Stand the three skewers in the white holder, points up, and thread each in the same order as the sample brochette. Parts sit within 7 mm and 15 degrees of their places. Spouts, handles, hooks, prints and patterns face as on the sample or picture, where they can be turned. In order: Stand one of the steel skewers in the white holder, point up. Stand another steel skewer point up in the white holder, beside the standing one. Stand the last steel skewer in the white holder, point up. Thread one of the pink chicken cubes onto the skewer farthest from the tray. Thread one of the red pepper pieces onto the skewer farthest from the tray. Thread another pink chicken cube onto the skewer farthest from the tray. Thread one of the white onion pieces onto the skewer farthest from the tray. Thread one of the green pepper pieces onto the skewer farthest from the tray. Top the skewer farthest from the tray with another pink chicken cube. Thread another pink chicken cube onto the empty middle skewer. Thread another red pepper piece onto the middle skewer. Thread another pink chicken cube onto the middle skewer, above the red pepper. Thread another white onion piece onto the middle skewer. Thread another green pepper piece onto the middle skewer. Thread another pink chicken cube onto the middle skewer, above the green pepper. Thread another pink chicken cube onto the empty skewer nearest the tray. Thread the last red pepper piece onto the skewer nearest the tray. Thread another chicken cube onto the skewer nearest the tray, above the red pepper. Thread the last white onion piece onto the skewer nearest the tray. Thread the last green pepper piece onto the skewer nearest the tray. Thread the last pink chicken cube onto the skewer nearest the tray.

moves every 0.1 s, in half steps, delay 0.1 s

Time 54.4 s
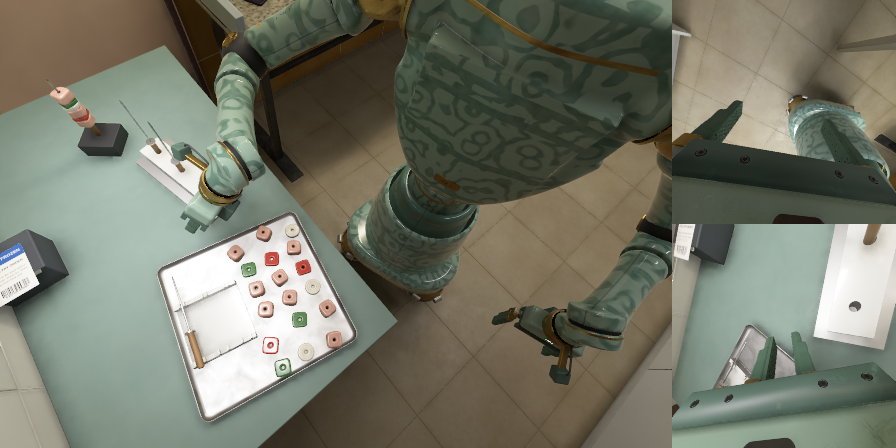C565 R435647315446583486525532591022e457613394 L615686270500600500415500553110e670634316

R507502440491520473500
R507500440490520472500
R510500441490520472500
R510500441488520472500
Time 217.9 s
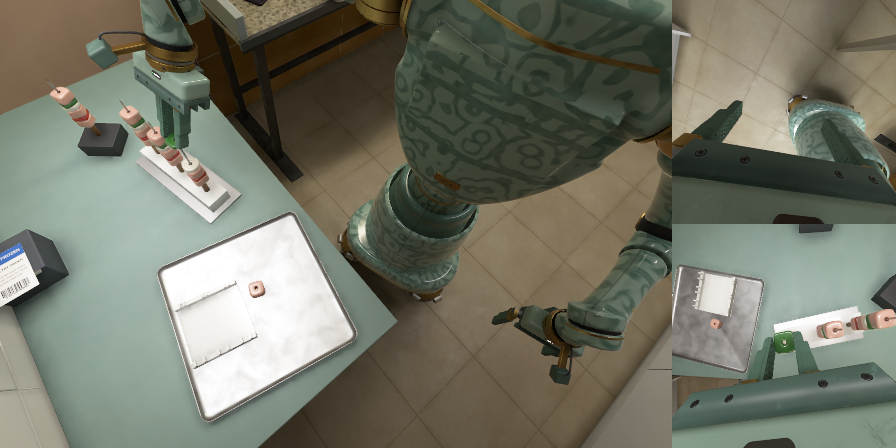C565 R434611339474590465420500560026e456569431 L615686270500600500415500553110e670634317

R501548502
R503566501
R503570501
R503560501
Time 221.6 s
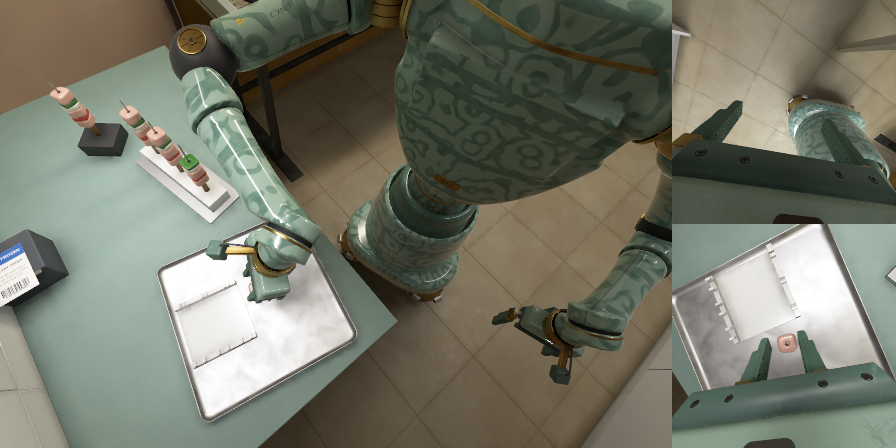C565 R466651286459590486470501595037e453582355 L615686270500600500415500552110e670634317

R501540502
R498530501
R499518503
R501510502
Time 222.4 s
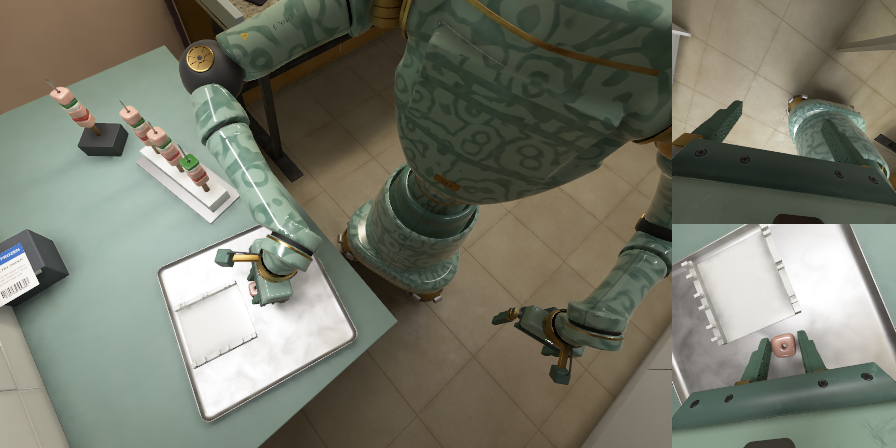C565 R466660287459590486469500595037e455588355 L615686270500600500415500553110e670634317

R500498500500500500494
hold
R500500500500500500494
hold
R501494502500500500494
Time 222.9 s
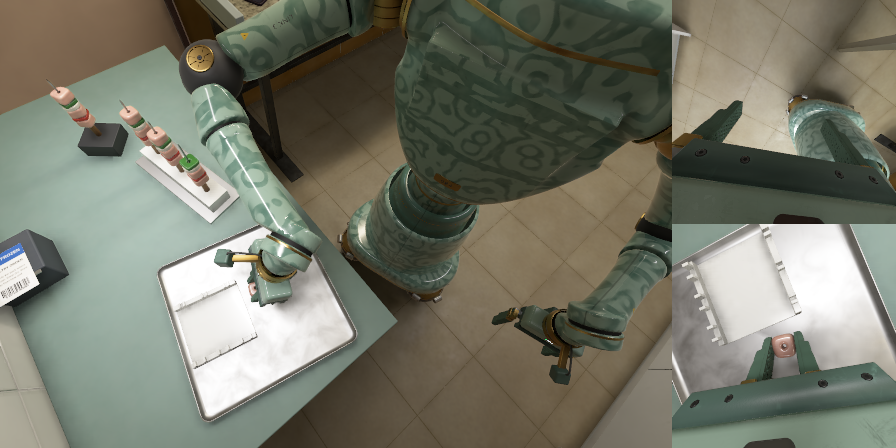C565 R466660286459590486469500595028e455588354 L615686270500600500415500553110e670634317

R501464502
R497432506500498500500
R490418528500490500500
R482420552500482500500
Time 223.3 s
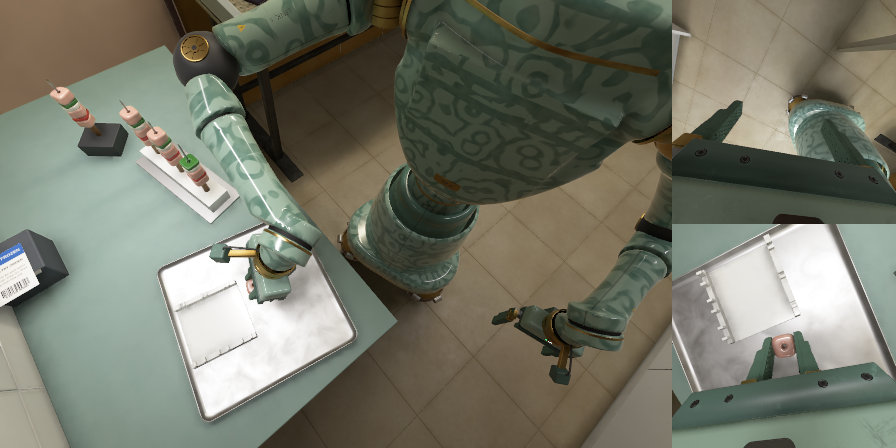C565 R465652287459590486468501595027e453584356 L615686270500600500415500553110e670634317

R474424572500476500500
R472432580502472499500
R471434583502470499500
R471436583502472499500
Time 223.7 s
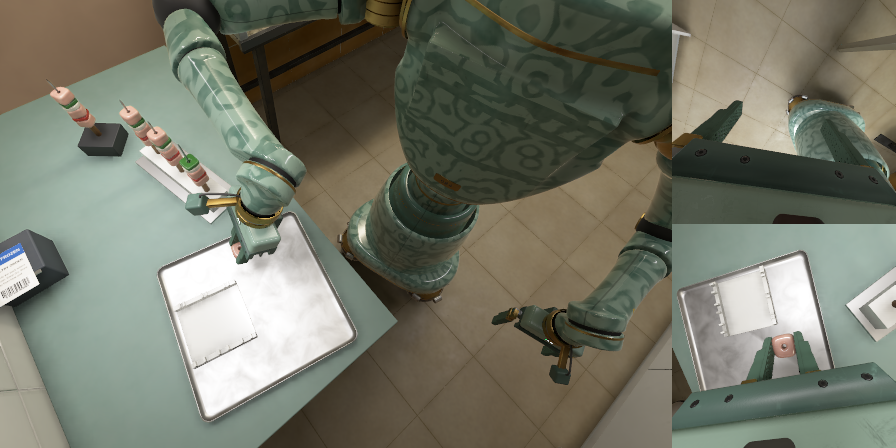C565 R460636301462590478452501588027e446575376 L615686270500600500415500553110e670634317

R471436583501472502500
R472436585501470502500
R472436585502470499500
R473436582502472499500
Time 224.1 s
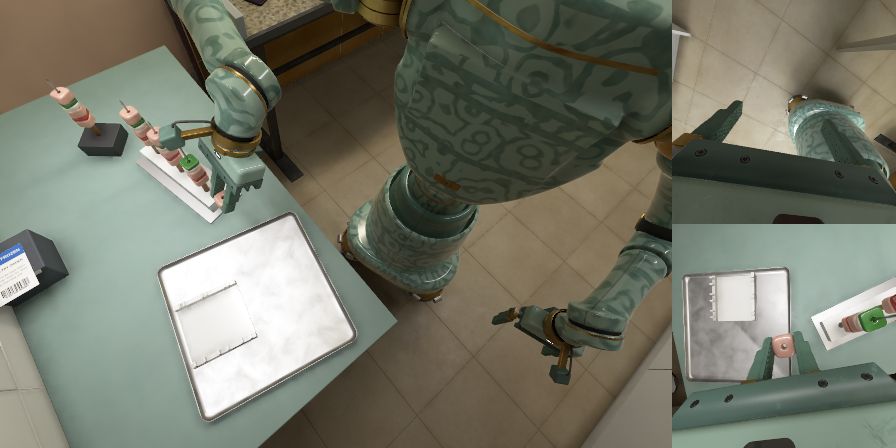C565 R454622319467590471434500575027e445570403 L615686270500600500415500552110e670634317

R474444572500476500500
R480456558500480500500
R490474532500488500500
hold
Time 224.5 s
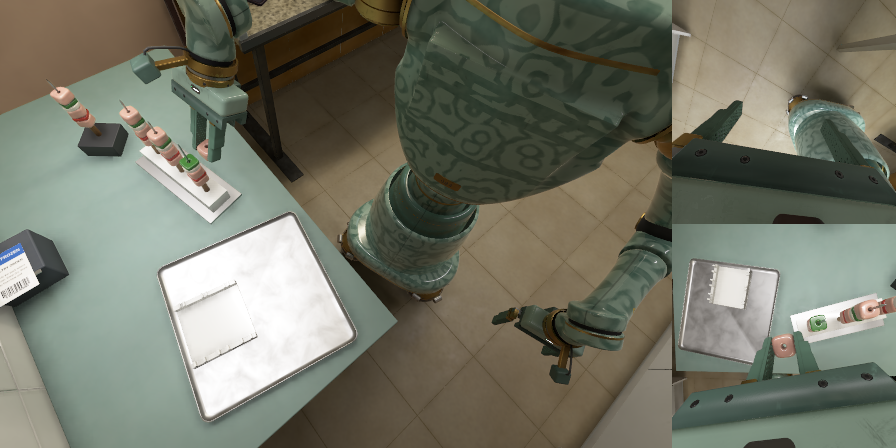C565 R449610335473590465421500561027e453569425 L615686270500600500415500552110e670634317

R498500501
hold
R496500502500500500492
R478502505
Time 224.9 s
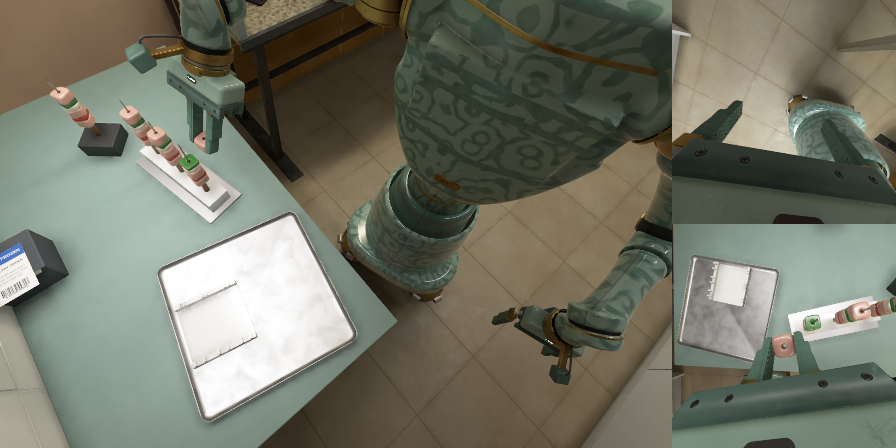C565 R448609336474590465420500560027e454569427 L615686270500600500415500553110e670634317

R456504507
R445502511
R443500512
R457504509
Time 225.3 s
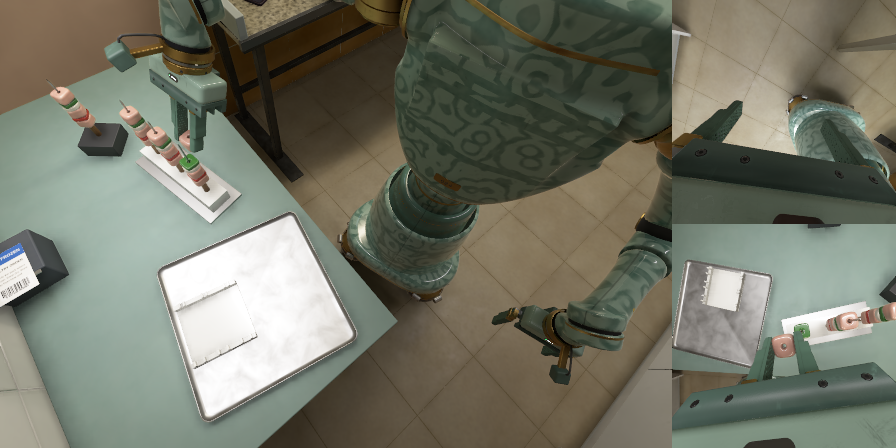C565 R438609338475590465420501560027e455569429 L615686270500600500415500553110e670634317

R476510506
R490518503
R496528502
R500546500
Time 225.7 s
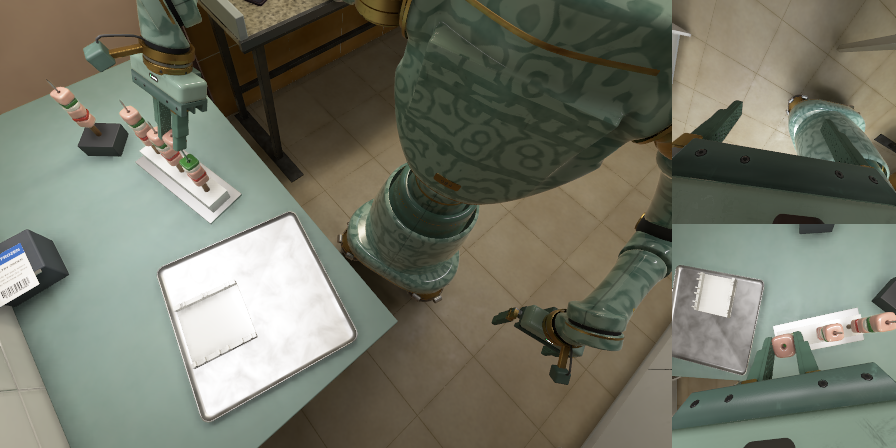C565 R433612339474590465420500560027e455570430 L615686270500600500415500553110e670634317

R501566502
R500578504
R499574503
R501552502
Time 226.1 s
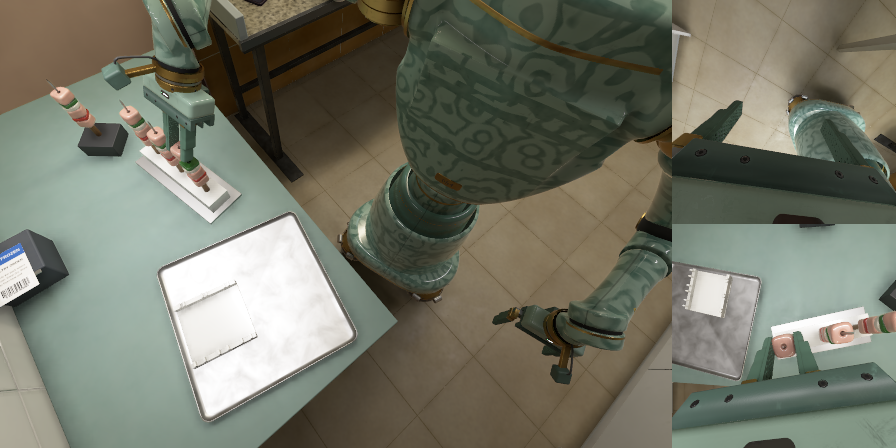C565 R433621339473589464420500560027e456570431 L615686270500600500415500552110e670634317

hold
hold
hold
R498512501
R500504500504500498511
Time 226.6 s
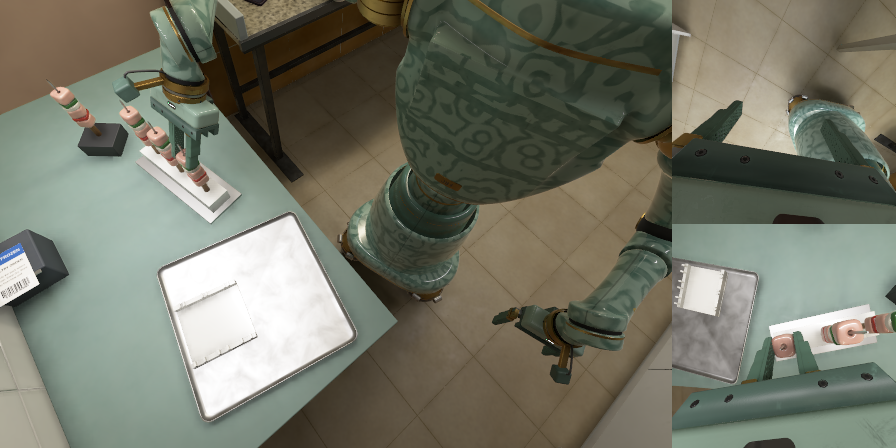C565 R433625339473589464420500560027e456570431 L615686270500600500415500553110e670634317

R500502500
R500502500502500499500
hold
R505496504
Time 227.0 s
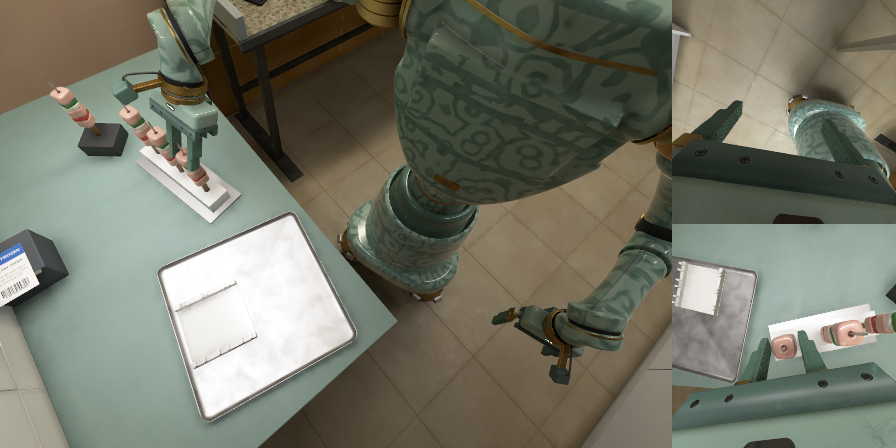C565 R433625339474590465420500560038e455570430 L615686270500600500415500553110e670634317

R520494526
R536488551e534502552
R539482574e555508575
R530478588500500500540
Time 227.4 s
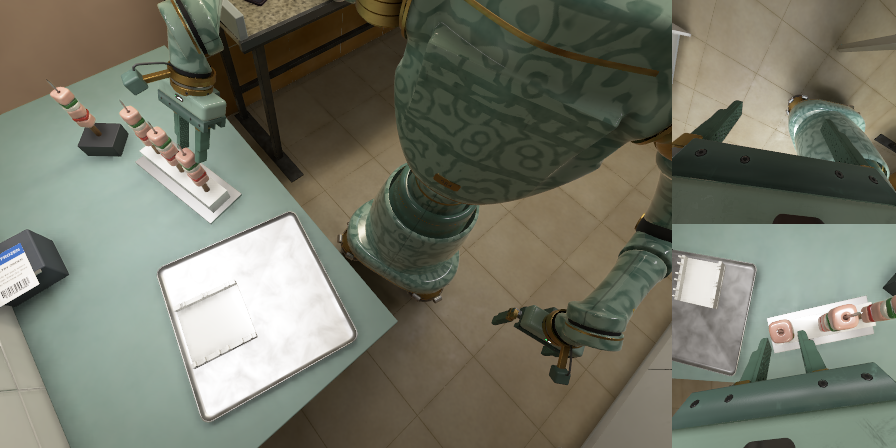C565 R437624345474590465420500560038e459570436 L615686270500600500415500553110e670634317

R510476596500500500540
R490476598502500499540
R485478584e572510551
R486482568e558512537
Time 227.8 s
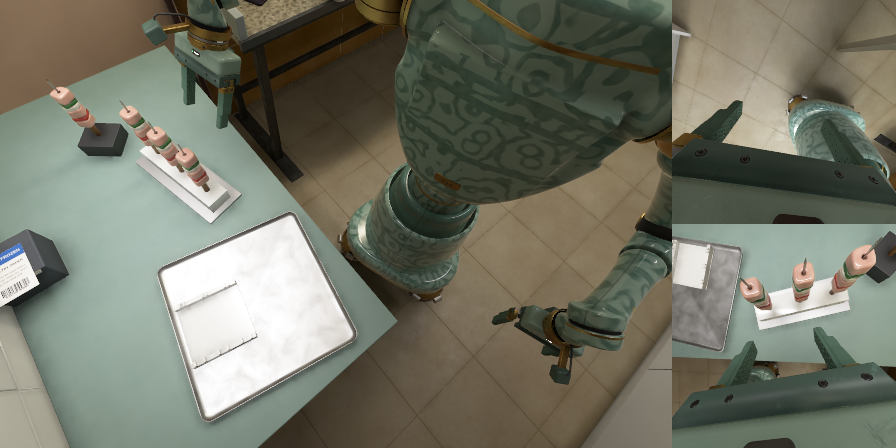C565 R440619365473590465420500560080e477571453 L615686270500600500415500552110e670634317

R493490538
hold
hold
hold
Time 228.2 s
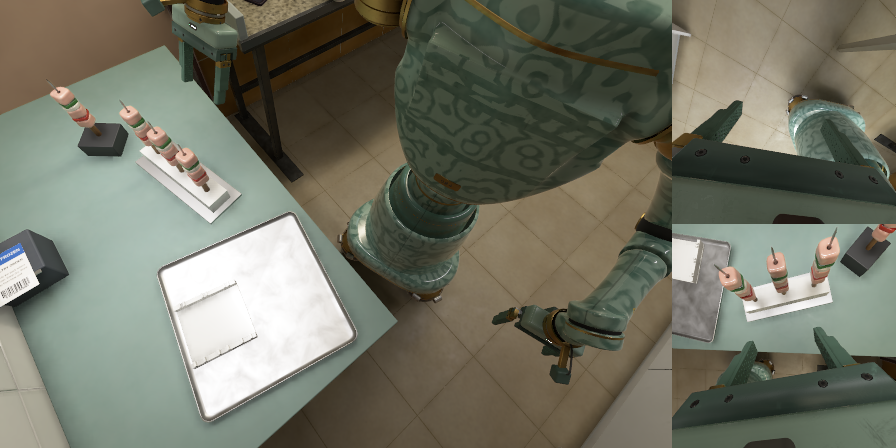C565 R438616374474590465420500560080e485573458 L615686270500600500415500553110e670634317

R500498500
hold
hold
hold
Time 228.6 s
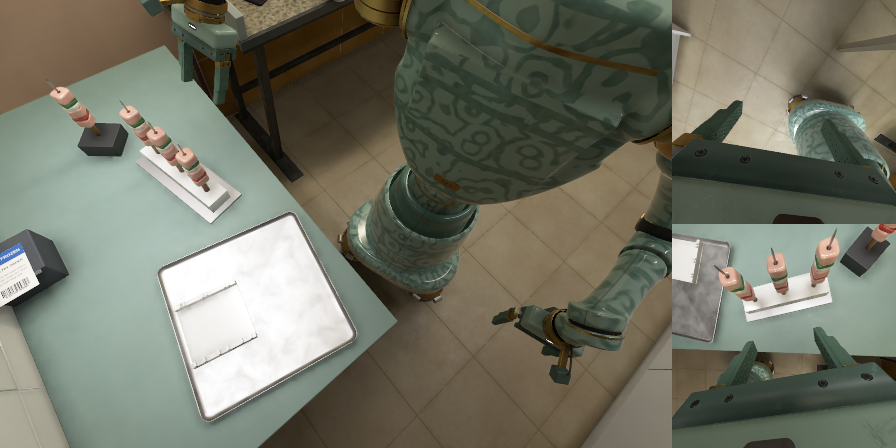C565 R438616374474590465420500560080e484573458 L615686270500600500415500553110e670634317

hold
hold
hold
hold
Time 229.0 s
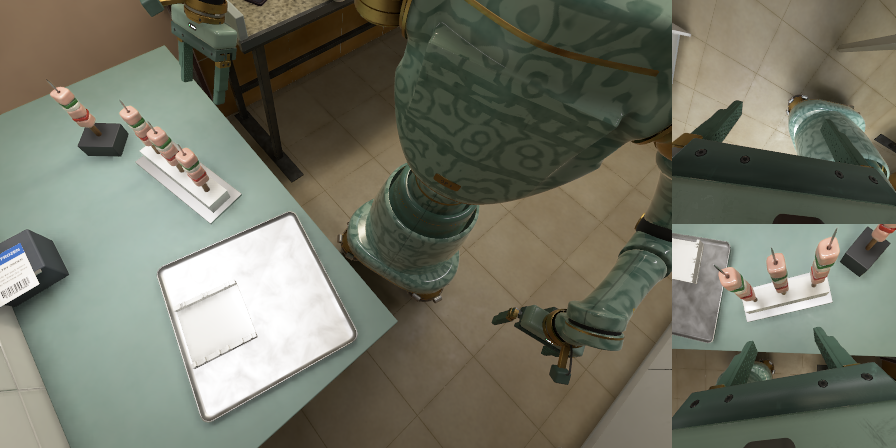C565 R438616374474590465420500560080e484573458 L615686270500600500415500553110e670634317

hold
hold
hold
hold
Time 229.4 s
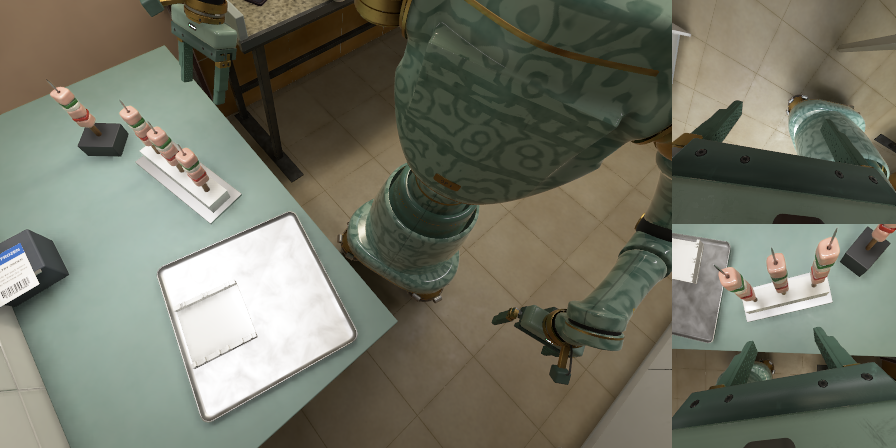C565 R438616374474590465420500560080e484573458 L615686270500600500415500553110e670634317

done
